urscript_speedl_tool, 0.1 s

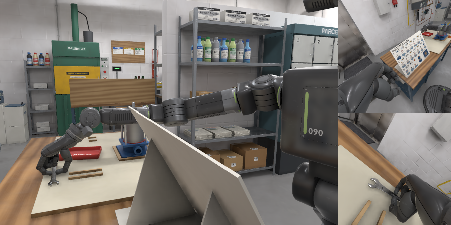R -376 333 739, -10 99 -5, -90 -11 -42, 2, tips 18 34 105, 19 58 108, 7 44 64, -10 42 58, -22 41 52. L 352 0 134, 1 93 38, 100 0 -3, 14, tips 15 -32 125, 24 -62 125, 6 -61 125, -10 -40 66, -21 -39 59. Base. Camera 343, 0 16 99, 100 -1 0

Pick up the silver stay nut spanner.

speedl(in_tool([-0.004, 0.007, -0.040, 0.00, 0.00, 0.00]), a=5) # right
rq_move(254) # right
set_thumb([0.000, 0.000, 0.000]) # right
set_index([0.000, 0.000, 0.000]) # right
set_middle([0.000, 0.000, 0.000]) # right
set_ring([0.000, 0.000, 0.000]) # right
set_little([0.000, 0.000, 0.000]) # right
speedl(in_tool([0.000, 0.000, 0.000, 0.00, 0.00, 0.00]), a=5) # left
rq_move(216) # left
set_thumb([0.000, 0.000, 0.000]) # left
set_index([0.000, 0.000, 0.000]) # left
set_middle([0.000, 0.000, 0.000]) # left
set_ring([0.000, 0.000, 0.000]) # left
set_little([0.000, 0.000, 0.000]) # left
set_base([0.000, 0.000, 0.00])
